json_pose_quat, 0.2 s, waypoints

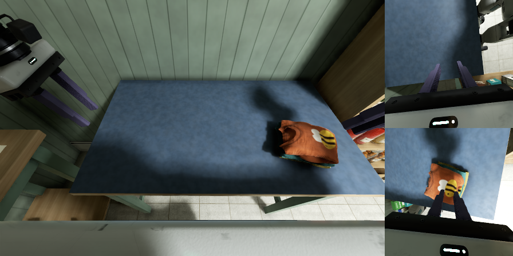R 385 -449 144, 7 37 -93, -17 -91 -38, 28. L 411 287 171, 0 -26 -97, -100 1 0, 48. Base. Head 0 54. Camera 143 0 479, 58 0 -81, 0 -100 0
{"right": {"position": [0.385, -0.449, 0.144], "rotation": [0.191, -0.977, 0.091, -0.019], "gripper": 0.028}, "left": {"position": [0.411, 0.287, 0.171], "rotation": [0.092, 0.697, -0.705, 0.093], "gripper": 0.048}, "base": [0.000, 0.000, 0.000], "head": [-0.002, 0.950]}

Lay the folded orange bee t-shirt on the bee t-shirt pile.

{"right": {"position": [0.386, -0.450, 0.146], "gripper": 0.032}, "left": {"position": [0.411, 0.286, 0.171], "rotation": [0.092, 0.696, -0.705, 0.098]}, "base": [-0.001, 0.000, 0.000]}
